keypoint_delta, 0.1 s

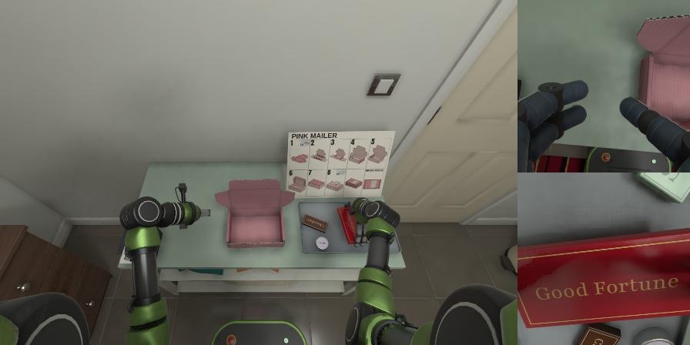R 369 931 396, 0 100 0, 9 0 -100, 126, tips 0 -82 141, 12 82 141, -12 83 141. L -210 748 355, -1 90 44, 100 0 2, 26, tips 0 22 145, 12 -21 146, -12 -21 147. Base. Head 0 54. Camera 982, 0 82 57, 100 0 0

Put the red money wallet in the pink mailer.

R484477497482499498523500505t500519507i500485506m500486506 L500500500495500500504500500t500500500i500500500m500500500 B500500500
